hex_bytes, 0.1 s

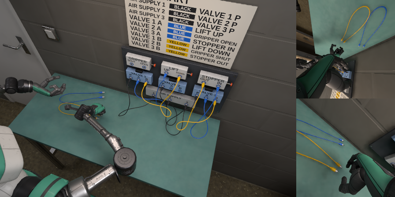R -307 1044 644, 0 100 -2, 31 2 95, 18, tips 17 23 106, 17 68 108, 6 43 74, -10 40 66, -21 39 59. L -474 836 730, 73 -3 68, -41 -81 41, 33, tips 15 -22 125, 23 -70 125, 6 -69 125, -10 -40 66, -22 -39 60. Base. Camera 1104, -1 80 59, 100 1 0

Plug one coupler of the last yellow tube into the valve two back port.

81781C81F800800800D7A80781C800800800800800800800800800800800800800800800800800800800B168007D07FA8008187F9800800800800800800800800800800800800
